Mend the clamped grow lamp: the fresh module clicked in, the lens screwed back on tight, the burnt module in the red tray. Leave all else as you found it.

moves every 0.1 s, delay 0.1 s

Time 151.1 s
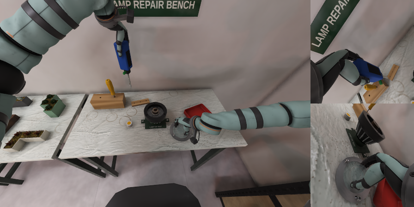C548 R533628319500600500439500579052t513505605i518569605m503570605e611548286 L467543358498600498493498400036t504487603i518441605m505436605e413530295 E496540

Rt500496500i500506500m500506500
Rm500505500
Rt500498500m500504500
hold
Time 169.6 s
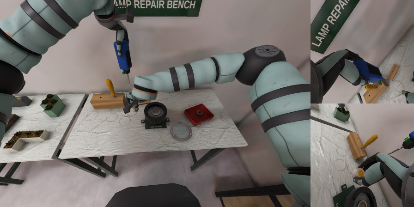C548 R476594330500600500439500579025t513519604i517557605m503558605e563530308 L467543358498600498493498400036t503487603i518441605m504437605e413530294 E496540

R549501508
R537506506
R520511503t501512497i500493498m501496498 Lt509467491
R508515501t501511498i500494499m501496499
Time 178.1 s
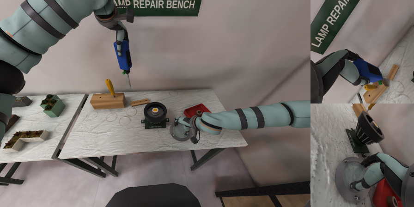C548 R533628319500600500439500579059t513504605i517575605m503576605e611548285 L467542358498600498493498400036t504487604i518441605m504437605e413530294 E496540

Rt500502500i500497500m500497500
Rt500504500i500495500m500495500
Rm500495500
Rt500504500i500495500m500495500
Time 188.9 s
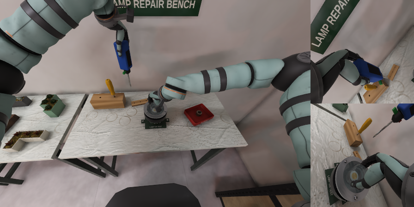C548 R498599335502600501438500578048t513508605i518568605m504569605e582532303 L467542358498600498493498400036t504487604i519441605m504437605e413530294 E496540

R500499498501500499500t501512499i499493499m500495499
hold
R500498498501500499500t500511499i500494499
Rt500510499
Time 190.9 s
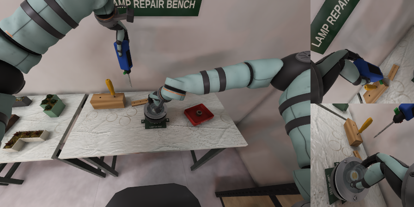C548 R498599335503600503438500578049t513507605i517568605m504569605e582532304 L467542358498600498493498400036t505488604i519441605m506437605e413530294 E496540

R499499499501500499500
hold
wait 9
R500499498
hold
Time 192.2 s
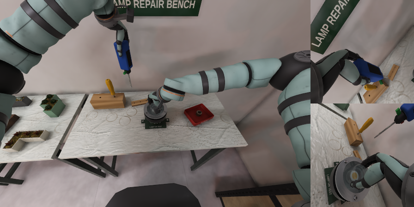C548 R498600335504600504437500578049t513507605i518569606m504569605e581532304 L467542358498600498493498400036t505488604i519441605m506437605e413530294 E496540

R500499498
R500499499
R500500499499500501500
hold
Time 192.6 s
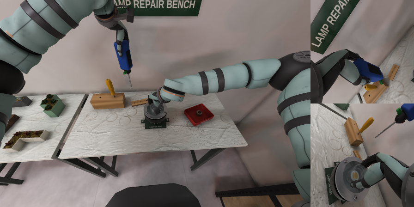C548 R498600335504600504437500578049t513507605i518569606m504569605e581532304 L467542358498600498493498400036t505488604i519441605m506437605e413530294 E496540

R501499499500500501500
R501499499500500501500
Lt507466491
hold
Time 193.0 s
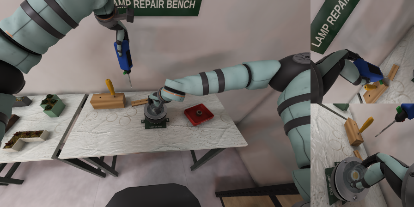C548 R498601335503600503437500578049t513507605i518569606m504569605e582533304 L467542358498600498493498400036t505488604i519441605m506437605e413530294 E496540

hold
R500500498
R500501498
R500502499
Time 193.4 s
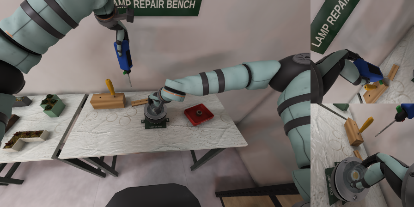C548 R498601335503600502437500578049t513507605i518569606m504569605e582533304 L467542358498600498493498400036t505488604i519441605m506437605e413530294 E496540

R500502499
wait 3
Rt500503500i500498500m500498500
Rt500501500i500500501m500499500
Rt500499500i500501500m500501500
Rt500498500i500502500m500502500
Rt500498500i500502499m500503500
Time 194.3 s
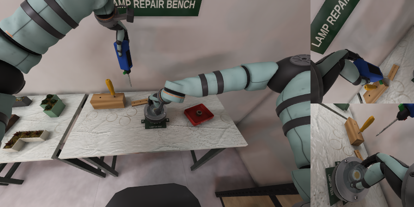C548 R498602335503600503437500578053t513505605i518571606m504571605e581534304 L467542358498600498493498400036t505488604i519441605m506437605e413530294 E496540

Rt500497500i500503500m500503500
Rt500495500i500507500m500506500
Rt500497500
Rm500504500
hold
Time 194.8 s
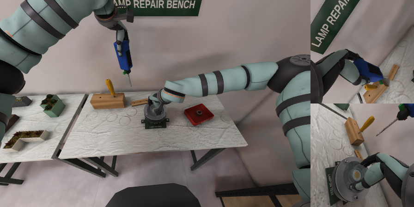C548 R498602335503600503437500578063t513501605i518577606m504577605e581534304 L467542358498600498493498400036t505488604i519441605m506437605e413530294 E496540

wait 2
R500490499
R501481499500501501500t500496500i500504500m500504500
R503476500500502506500t500494500i500506500m500506500
R506476501499503512500
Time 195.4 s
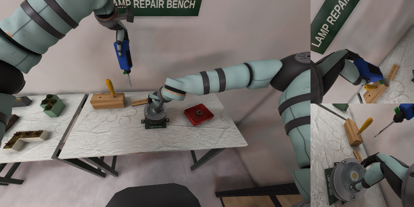C548 R498599335502600502438499578065t513500605i518578606m504578605e582532303 L467542358498600498493498400036t505488604i519441605m506437605e413530294 E496540

R509478502498504516500
R510479503498505518500
R509479502499505519500
R509479502499505519500
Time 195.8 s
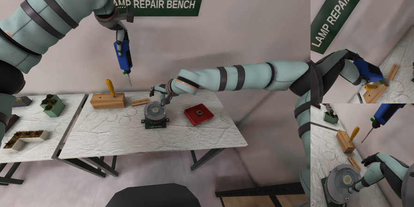C548 R501589336480598501444488582075t513495605i518583606m504583605e593533298 L467542358498600498493498400036t505488604i519441605m506437605e413530294 E496540

R508480502498505518500
R508480502498505518500
R508480502499505519500
R508480502499505519500 L500498498
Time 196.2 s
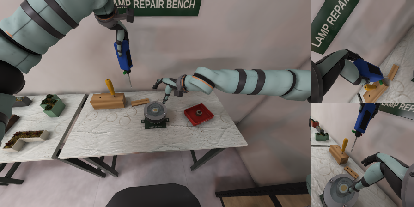C548 R504580338453588501456476587076t513495605i518583606m504583605e604538292 L467542358498600498493498400036t505488604i519441605m506437605e413530294 E496540

R508481503499505518500 L504499496500498500500
R508481503498505518500 L510500493500495500500
R508481502498505519500 L520502488500491501500
R508480501499506519500 L529504483500488501500
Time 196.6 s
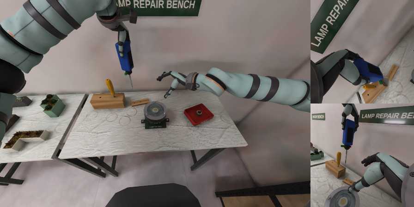C548 R507571340431572504471468590076t513495605i518583606m504583605e611544286 L469543357498600498497498400036t505488604i519441605m506437605e414529295 E496540

R507481501499505518500 L536506478500485500500
R506483502499504517500 L540507476500484500500e532486504
R504487501499504513500 L537507479500484500500
R503491501500503508500 L531506482500486500500
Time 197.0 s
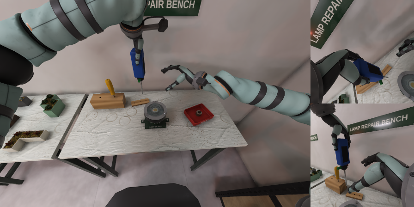C548 R510562341414551508488464592076t513495605i518583606m504583605e615555281 L485547349498600497519498402036t505488604i519441605m506437605e424523296 E496540

R500495500500501504500 L521502486500490500500
L512500491500494500500
R498498498 L504499495
hold
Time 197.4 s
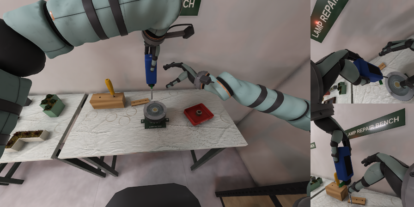C548 R510560342411544510493464593076t513495605i518583606m504583605e614559280 L495549343498600497535498406036t505488604i519441605m506437605e435517295 E496540

Li498520493
hold
R498499498
R491502498e492517505
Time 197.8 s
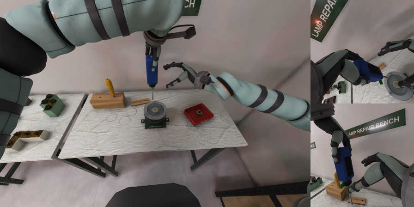C548 R511560342411544510493464593076t513495605i518583606m504583605e615558280 L496549343498600497535498406036t505487604i519441605m506437605e435517295 E496540

R483506498e485529509 L499497498
R476510497501501500500e479534511
R473512497e476534512
R476510497500500500500e477529509
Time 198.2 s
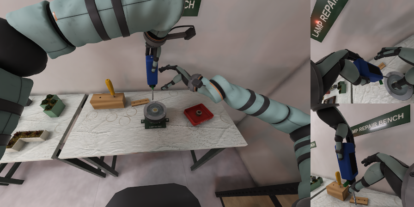C548 R502564341411544511493463593076t513495605i518583606m504583605e606573284 L496550343498600497535498406036t505487604i519441605m506437605e435517296 E496540

R481507497e481524506
R490502497
R496500497
hold
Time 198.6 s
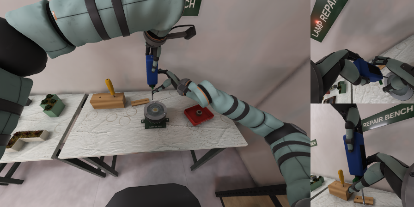C548 R497567341411544511493463593076t513495605i518583606m504583605e602579286 L496550343498600497535498406036t505487604i519441605m506437605e435517295 E496540

Rt500502500i500501500m500497500
Rt500504500m500495500
Rm500495500
Rt500503500i500501500m500495500
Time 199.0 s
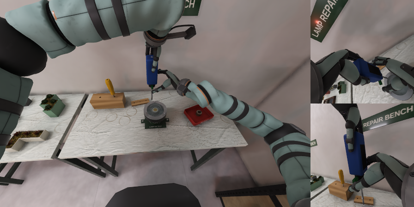C548 R496567341411544511493463593071t513499605i518585605m504579605e601579286 L496549343498600497535498406036t505487604i519441605m506437605e435517295 E496540

Rt500503500m500495500
Rt500503500m500495500
Rt500503500i500501500m500495500
Rt500503500m500495500
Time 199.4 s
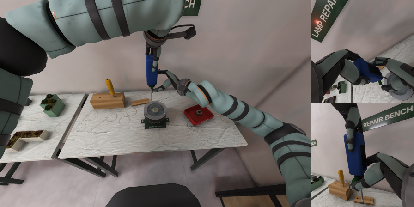C548 R496567341411544511493463593065t513502605i518587605m504573605e601579286 L496549343498600497535498406036t504487604i519441605m506437605e435517295 E496540

Rm500495500
Rt500503500m500495500
Rm500495500
Rt500503500m500495500
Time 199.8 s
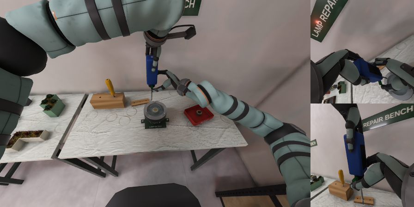C548 R496567341411544511493463593061t513504605i518587605m504568605e601579286 L496549343498600497535498406036t504487604i519441605m506437605e435517295 E496540

Rt500502500i500497501m500499500
Rt500510500i500492502m500497499
Rt500517499i500488503m500495499
Rt500518498m500494498
Rt501517497i500489501m500492498
Rt501514497i500487500m500490498
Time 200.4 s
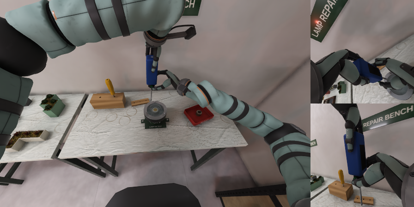C548 R496567341411544511493464593046t513514605i518580607m504565605e601579286 L496550343498600497535498406036t503487604i519442605m506437605e435517295 E496540

Lt511467491m499512496
Rt500515497i500493499m500489498
Rt500516497m500488498
Ri500496499m500487497
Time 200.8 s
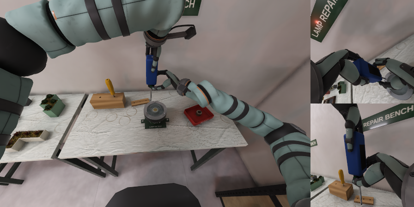C548 R496567341411544510493464593040t514515604i517572607m503564605e601579286 L496549343498600497534498406036t503487604i519442605m506437605e435517295 E496540

Rt500517496i500495499m501486497
Rt500513498i500496500m500489498
Rt500504499i500499500m500496499
Rt501496501i500502501m500502500
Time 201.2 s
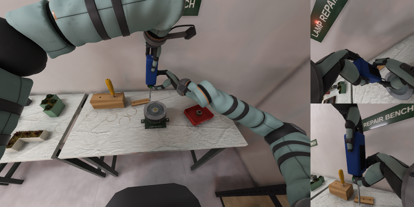C548 R496567341411544510493464593035t513519604i517571606m503563606e601578286 L496549343498600496534498406036t503487603i519442605m506437605e435517295 E496540

Rt501495500i500502500m500503499 Lt513467491
Rt501494500i500503500m500503499
Rt501494500i500503500m500503499
Rt500491501i500506501m500507500
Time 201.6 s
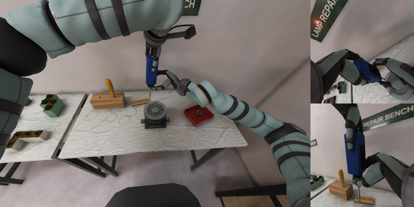C548 R496567341411544510493464593044t513514604i517575606m503567605e601579286 L496549343498600497534498406036t506488604i519442605m505437605e435517295 E496540

Rt500488501i500511500m501512500
Ri501510498 Lt507466490
Rt500494500i501507498m500505500
R501498498m500500499
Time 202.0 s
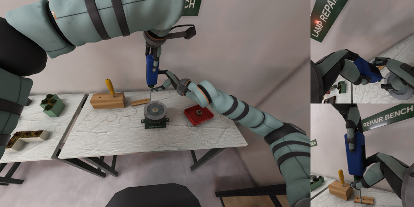C548 R496567341411544511493464593065t513504605i517586605m503577605e601579286 L496549343498600497535498406036t508488604i519441605m505438605e435517295 E496540

R508494499i501504499m500499500 L500498499500503499500
R517490500m500499500 L500498500500506499500t505466490
R530485501i500498501 L500498501501510500500
R541485501i500495501 L501499502500515500500
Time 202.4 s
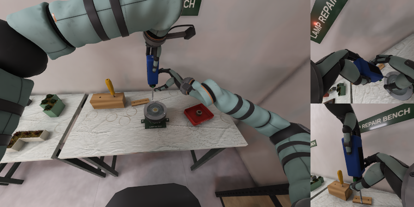C548 R502565341411544511493464593069t513502605i518589604m503577605e609573282 L496550343498600497528497404036t507488604i519441605m505437605e434519296 E496540

R542503499i500494501 L502499502500517500500
R538524497i500494500 L502499502500517500500e493522505
R535536496i500495500 L501499503500518500500
R531539495499500500500i500496500 L501499503500518500500
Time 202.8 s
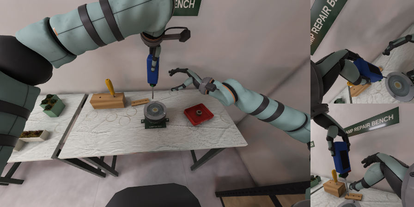C548 R520570341411544511493463593065t513502605i518582605m503577605e620567269 L497550345497600497503497400036t506488604i519441605m505437605e430528299 E496540

R523531496i500496500 L501499503500518500500
R514520497 L501499503501517499500
R506509497 L501502502501515499500
L501505501500513500500
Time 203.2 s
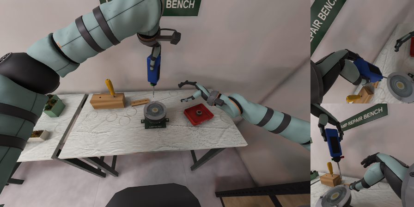C548 R530582340411544510493464593063t513502605i518577605m503577605e623567264 L498551347497600498479498402036t506488604i519441605m505437605e429533299 E496540

L501509500500508500500t505466490
L500512499500503500500
L499508498
hold
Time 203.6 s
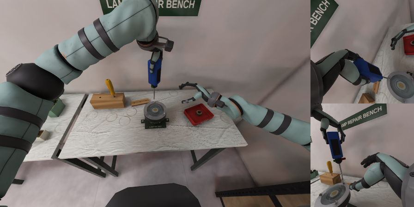C548 R530583340411544510493464593063t513502605i518577605m503577605e623567263 L499556348496600499466498406036t504487604i519441605m505437605e428539300 E496540

hold
hold
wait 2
R498498499 L498497499
hold
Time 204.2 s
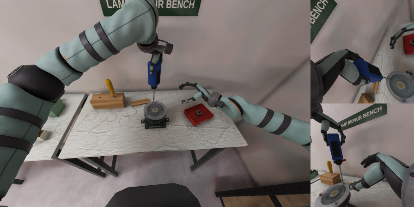C548 R530583340411544510493464593063t513502605i518577605m503577605e623567263 L498557348496600499466498406036t504487604i519441605m505437605e427539300 E496540

R498498498
L499497498
hold
Lt509467491
L502499498
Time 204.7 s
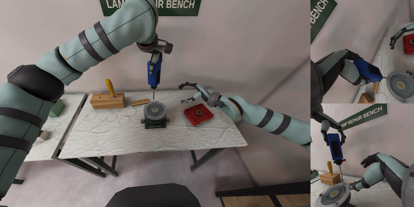C548 R530582340411544510493464593063t513502605i518577605m503577605e623567263 L498556348496600499466498406036t504487604i519441605m505437605e427539300 E496540

L504500497
hold
hold
hold
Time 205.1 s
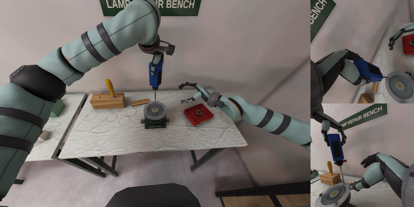C548 R530583340411544510493464593063t513502605i518577605m503577605e623567263 L500557348496600499466498406036t505487604i519441605m505437605e428539300 E496540

L497498498
L496498499
hold
hold
